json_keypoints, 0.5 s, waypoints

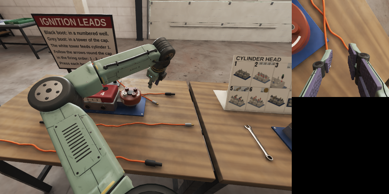R 792 32 129, 43 15 -89, 76 -60 27, 31. Base. Camera 240 9 502, 76 8 -65, 11 -99 0
{"arm": {"points": [740.4, 14.2, 236.0, 772.9, 47.5, 122.5, 811.7, 17.0, 136.2]}, "base": [0.0, 0.0, 0.000]}

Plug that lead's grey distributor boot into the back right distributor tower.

{"arm": {"points": [773.6, 23.2, 179.1, 752.2, 37.1, 59.1, 795.3, 9.6, 59.1]}, "base": [0.0, -0.2, 0.000]}
